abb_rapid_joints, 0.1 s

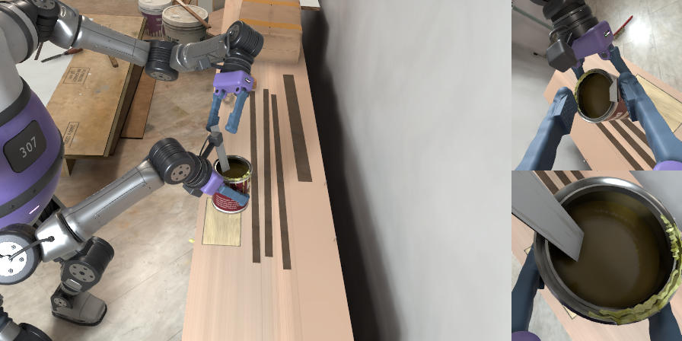R joints 53 1 -48 76 -134 66 -8, 605 97 155, 37 60 -71, 85 -53 0, 87. L joints 57 31 -30 83 -85 91 -83, 567 151 281, 4 -78 -62, -84 31 -44, 45. Torso joints 208. Camera 831 -658 881, -16 74 -65, 96 28 8
T_ROB_R: MoveAbsJ [52.8,1.3,-48.2,75.8,-133.8,66.4,-7.8], vmax, fine, tool0;
T_ROB_R: g_MoveTo 87.4;
T_ROB_L: MoveAbsJ [57.2,30.9,-30.0,83.5,-85.3,90.9,-82.6], vmax, fine, tool0;
T_ROB_L: g_MoveTo 45.0;
Set_torso [208.0];

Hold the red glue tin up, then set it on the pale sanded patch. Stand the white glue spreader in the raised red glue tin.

T_ROB_R: MoveAbsJ [52.8,1.4,-48.2,76.1,-133.9,66.5,-7.7], vmax, fine, tool0;
T_ROB_R: g_MoveTo 76.0;
T_ROB_L: MoveAbsJ [58.2,32.6,-27.8,84.4,-83.7,93.6,-81.5], vmax, fine, tool0;
